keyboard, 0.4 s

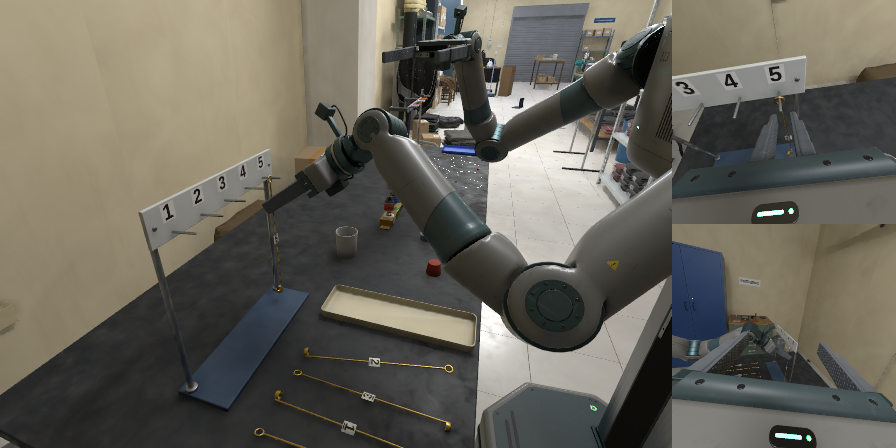R 171 28 904, -69 7 -72, -72 1 69, 128. L -127 281 664, -76 58 30, 36 -1 93, 24. Camera 528, -1 44 90, 100 1 0

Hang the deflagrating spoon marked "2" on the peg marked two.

L> d45 f11 s22 k7 e7 j2 z4
